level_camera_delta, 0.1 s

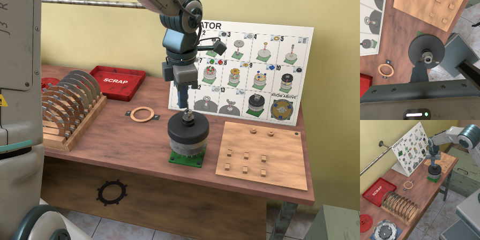R -2 417 565, 0 100 -1, 22 0 -98, 0. Camera 578, -1 64 77, 100 2 0

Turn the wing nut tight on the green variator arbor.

R525500500501503500500
